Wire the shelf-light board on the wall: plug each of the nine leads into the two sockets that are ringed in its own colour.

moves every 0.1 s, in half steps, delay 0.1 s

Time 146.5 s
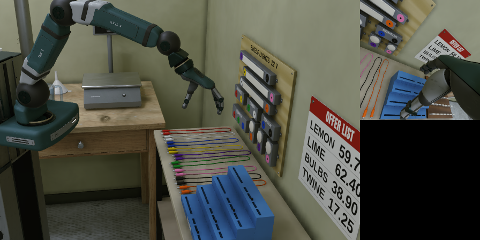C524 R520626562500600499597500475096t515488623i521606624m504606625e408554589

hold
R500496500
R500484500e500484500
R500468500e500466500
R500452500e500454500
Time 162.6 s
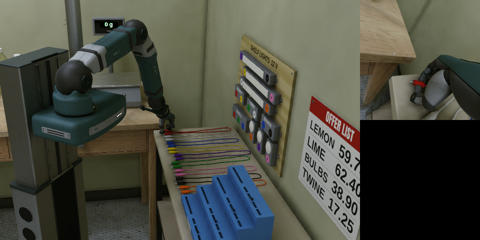C524 R488713693494600504558500581004t518532606i519558607m506543574e458581634

Rt501510495m500500497
Rt501511495i502490495m500500497
Rt501510496m500500497
Ri501489495m500500497
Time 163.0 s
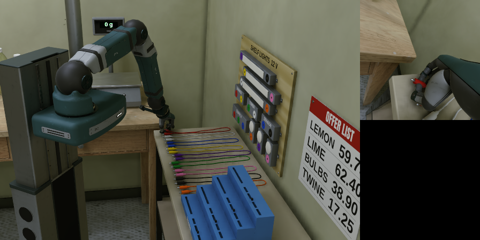C524 R488713693494600504558500581000t518535605i521556607m506543570e458581634

Rm500500497
Rt501510495m500500497
hold
Rt500506497i501493496
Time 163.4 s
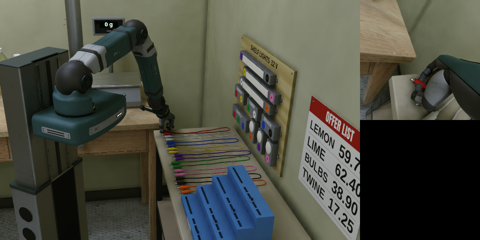C524 R488713693494600504558500581000t519535606i519556607m506543566e458581634

Rt500501500i500499500m500500501
Rt500498500i500502500
Rt500496500i500504500
Rt499493500i499508499m500500502
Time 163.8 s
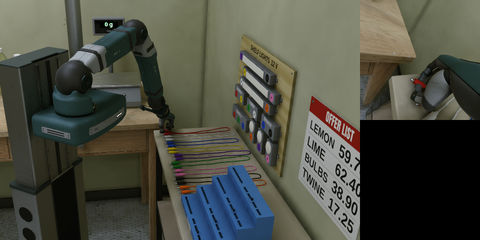C524 R488713693494600504558500581003t519533606i519558608m506543567e458581634

Rt499493501i499508500m500500504
Rt499497500i499507500m500500505
Ri500502500m500500505
Rt500502500m500500504
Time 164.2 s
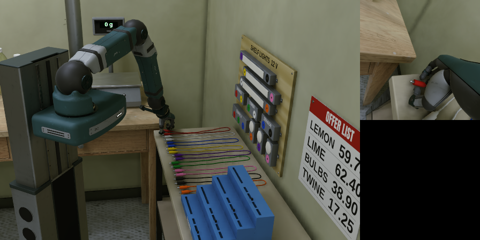C524 R488713693494600504558500581012t518527606i518566607m506543572e458581634

Rt500503499i500497499m500500502
Rt500507498i501493498m500500498
Rt501509496i502490496m500500497
Rt500499501i500502501m500500501
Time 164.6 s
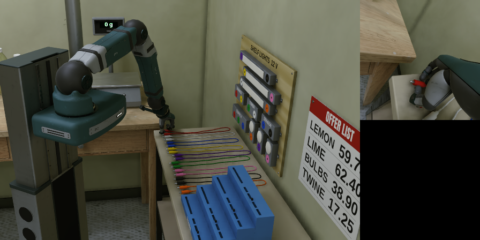C524 R488713693494600504558500581003t518533604i519560605m506543572e458581634

hold
Rt499493503i498507503
Rt500497501i499502501
hold
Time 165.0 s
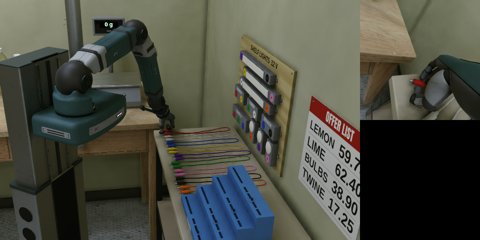C524 R488713693494600504558500581011t517528606i517565608m506543574e458581634

hold
R499498502
R499496504500498500500
hold
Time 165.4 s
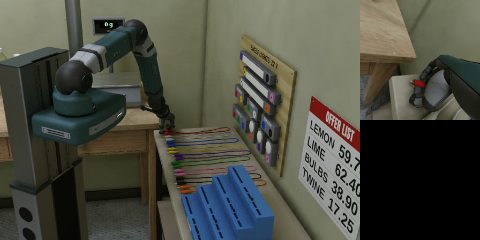C524 R488713693494600504558500581010t518529606i517565608m506543574e458581634

hold
hold
Rt500501500i500499500
Rt500505500i501495500
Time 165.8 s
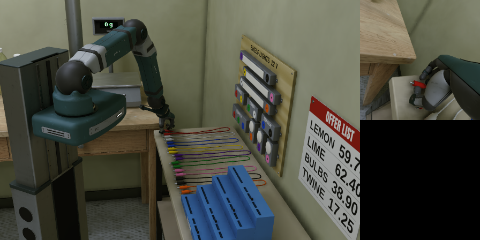C524 R487713694495600504558500582010t518529606i517565608m506543574e458581634

hold
Ri501495500
Rt500502500i500495500
Ri500495500
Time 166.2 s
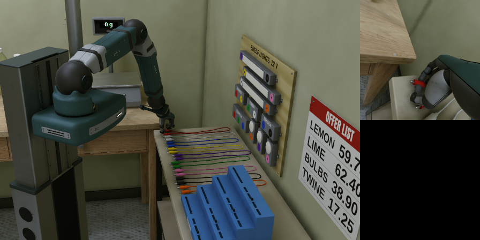C524 R487713694495600504558500582003t518533606i518559608m506543574e458581634

Rt500497500i500499500
Rt500501498i500498498m500500499
Rt500505496i501495496m500500497
Rt501508496i502493495
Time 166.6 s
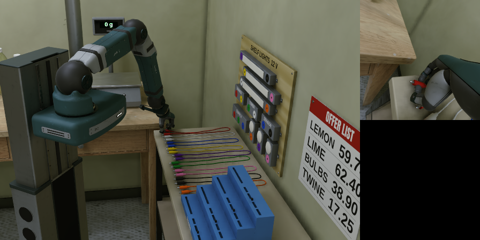C524 R487713694495600504558500582002t518533605i519557607m506543573e458581634

Rt501506498i501494497m500500497
Rt500506498i501492497m500500497
Rt500506498m500500497
Rt500507497m500500497
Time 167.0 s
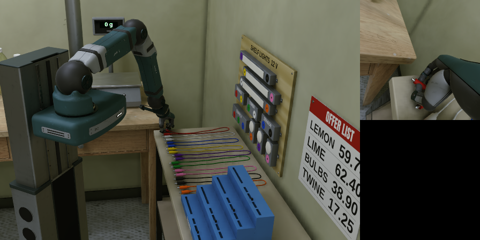C524 R487713694495600504558500582000t518535605i519556608m506543569e458581634

Rm500500497
hold
Rt500507497i502492495m500500497
hold
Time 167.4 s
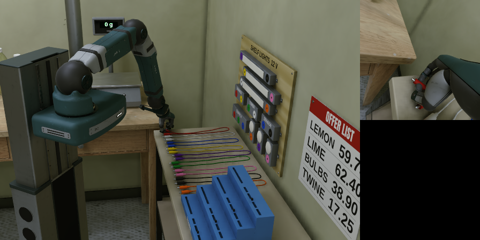C524 R487713694495600504558500582000t518535605i519556608m507543566e458581634

hold
Rm500501498
hold
hold
R501488498503506503500
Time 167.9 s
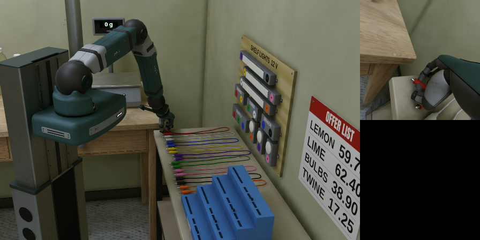C524 R487713694495600504558500582000t518535606i520556608m507544563e458581634

R503478499509514506500
R505482498517526511500
R508494497526536517500
R509502495530542523500
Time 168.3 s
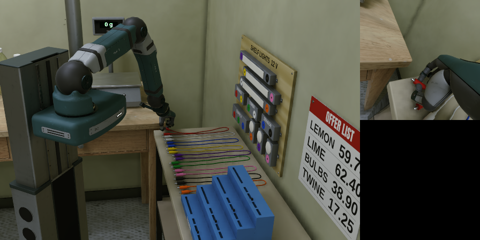C524 R488710694490599513568497573000t518535606i520556608m507544563e459579633

R510502496532544523500
R510502497532542523500
R508504497532540523500
R504506500529534520500
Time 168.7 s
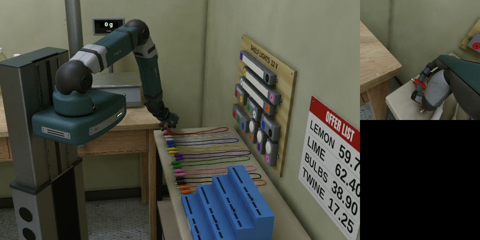C524 R489710694481590539587497548000t518535606i520556608m507544563e460582633

R504510501526526515500
R501514503528522511500
R502514505530520510500
R501512503525516508500
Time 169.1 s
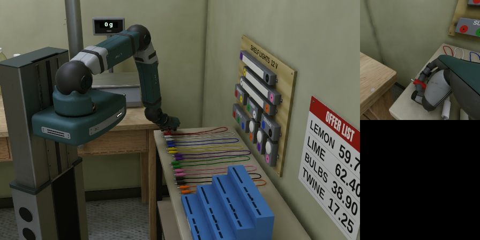C524 R490712695481578559595500531000t518535606i520556607m507544563e461589634

R500508500516510504500
R501504498508504501500
hold
R500502500
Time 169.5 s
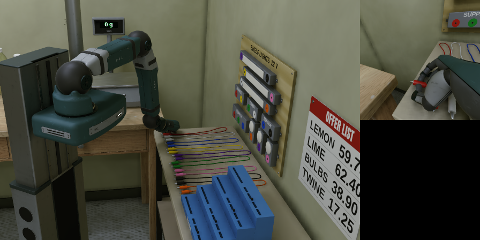C524 R490712696483571568597500525001t518535606i520556607m507544563e462592634

hold
hold
hold
Rt502510495i501490494
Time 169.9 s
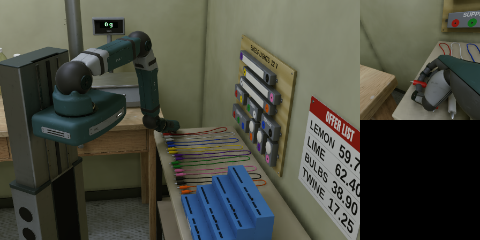C524 R490712696483571569597500525001t518535606i520556607m507544563e462592634

Rt503517491i503483489m500500501
Rt504523486i505479484
Rm500501500
Rt503524485i505478483
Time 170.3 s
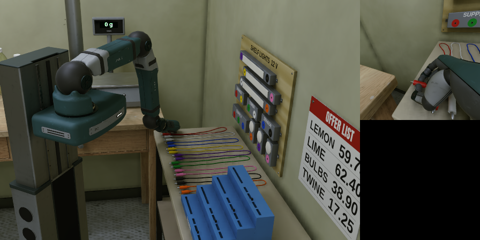C524 R490712696483571568597499525000t518535606i519556608m507544564e462592634

hold
hold
R500476500
R503450499499502502500
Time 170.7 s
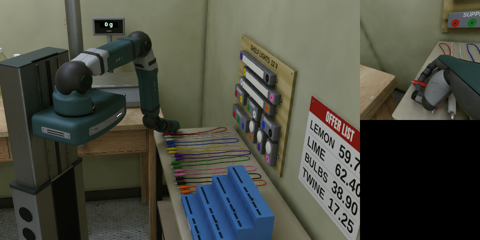C524 R490711696483571568597500525000t518536606i519556608m507545563e462590634

R518438499504512512500
R536442495508524527500t503520487i505479485m500500499
R554458494511536537500t502516490i504483488m500500498
R565472494513542544500t502513493i503486491
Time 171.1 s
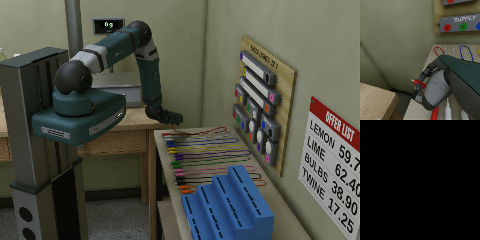C524 R497699696483565574598515510000t518536606i519556608m507545562e463579630

R569480493514546545500t502515491i504484489
R570482492514548545500t502518489i504482487m500500501
R570484492514550545500t503520487i505480485
R570482492515550543500t503522485i505478483
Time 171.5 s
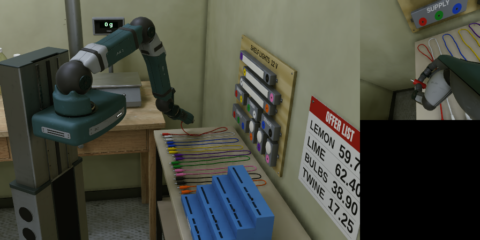C524 R511695695491552585587546481000t518536606i519556608m507545562e467577626

R571482490514550540500t504523484i506477481
R571482490514552540500
R572480492514552540500t503523484
R572480492515554538500
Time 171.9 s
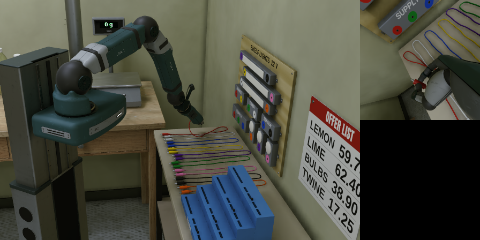C524 R526691694509543590559571460000t518536606i519556608m507545563e470576623

R572480492513554538500
R574482493514554536500
R579486497511550530500
R582494499509544525500
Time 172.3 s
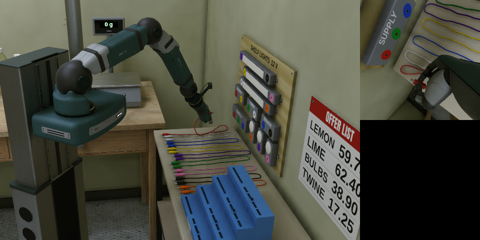C524 R542687694533540586522585452000t518536606i519556608m507545563e474578621

R578504504505528515500
R571508507502516505500
R553508506
R535506503500504500500
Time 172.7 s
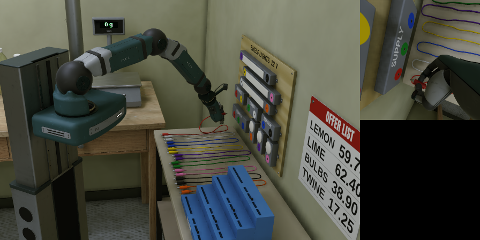C524 R557689695542540581509587452000t518536606i519556608m507545563e478588620

R517504500
hold
R501500498
hold
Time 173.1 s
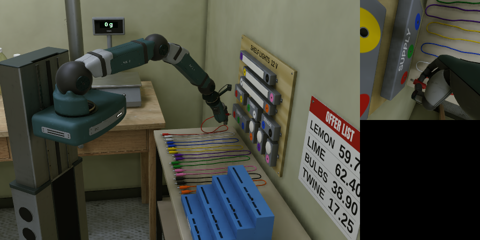C524 R559689695543541581508587452000t518536606i519556608m507545563e479591620

R502500501
R511502504496496500500
R517504507492494503500
R517502505493496501500
R514502503
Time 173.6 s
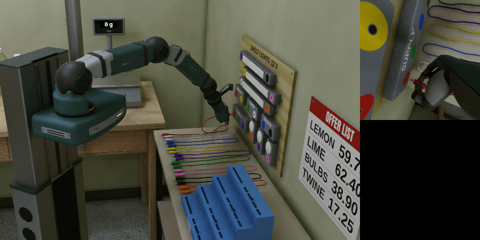C524 R561690696540544580508586449000t518536606i519556608m507545563e479596620

R512498503
R510500502
R508498501
R509498499500502500500
